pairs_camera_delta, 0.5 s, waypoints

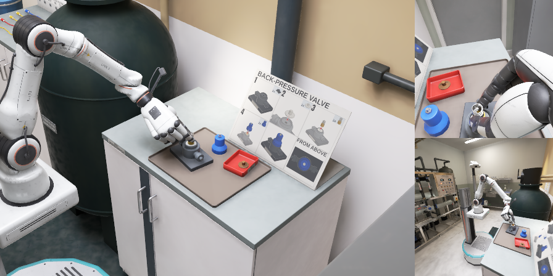R -68 -7 1859, 59 51 63, 33 56 -76, 5, tips 23 47 176, 23 83 178, 9 64 89, -15 60 79, -31 59 73. Camera 2055, 2 -81 -59

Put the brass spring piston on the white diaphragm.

position x=+0 y=+2 z=+2 rotation rx=+0.0 ry=-0.1 rz=+0.1 grip=+2 thumb thumb_x=+0 thumb_y=-2 thumb_z=+0 index index_x=+0 index_y=+2 index_z=+0 middle middle_x=+0 middle_y=+0 middle_z=+0 ring ring_x=+0 ring_y=+0 ring_z=+0 little little_x=+1 little_y=+0 little_z=+0
